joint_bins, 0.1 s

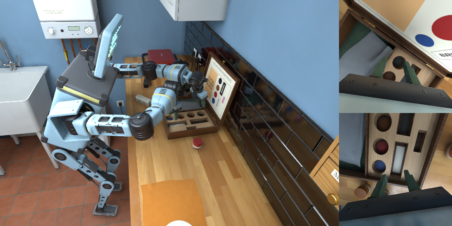R joints 127 19 -88 88 -85 89 -146, 538 -40 97, 9 9 -99, 58 -81 -2, 46. L joints 128 -5 -102 28 -91 86 -113, 719 90 98, 26 18 -95, 57 -82 0, 46. Torso joints 396. Base. Camera 478 -1023 885, 3 79 -62, 100 -1 3

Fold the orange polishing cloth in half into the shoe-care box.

128 129 128 127 129 130 121 107 127 124 127 123 127 129 131 107 128 128 128 128
